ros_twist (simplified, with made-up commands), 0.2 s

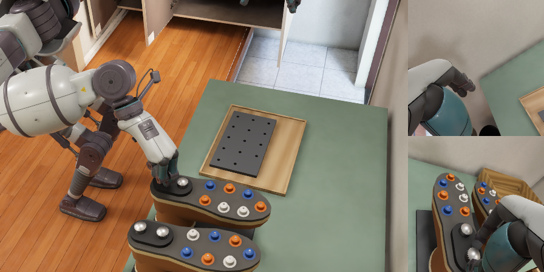R 624 -616 195, 1 0 -100, 80 -60 1, 8, tips 20 37 153, 25 74 154, 9 56 79. L 760 -24 346, 0 0 -100, -100 0 0, 119, tips 22 14 152, 30 -130 154, 6 -130 154. Base. Camera 922 -1332 1052, -19 70 -69, 97 26 0

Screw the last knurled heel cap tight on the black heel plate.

right_twist: {linear: {x: -0.002, y: -0.001, z: 0.000}, angular: {x: 0.02, y: -0.01, z: -0.18}}
right_gripper: {position: 0.000}
right_thumb: {thumb_x: 0.000, thumb_y: 0.000, thumb_z: 0.000}
right_index: {index_x: 0.000, index_y: 0.000, index_z: 0.000}
right_middle: {middle_x: 0.000, middle_y: 0.000, middle_z: 0.000}
left_twist: {linear: {x: 0.000, y: 0.000, z: 0.000}, angular: {x: 0.00, y: 0.00, z: 0.00}}
left_gripper: {position: 0.119}
left_thumb: {thumb_x: 0.000, thumb_y: 0.000, thumb_z: 0.000}
left_index: {index_x: 0.000, index_y: 0.000, index_z: 0.000}
left_middle: {middle_x: 0.000, middle_y: 0.000, middle_z: 0.000}
cmd_vel: {linear: {x: 0.000, y: 0.000}, angular: {z: 0.00}}
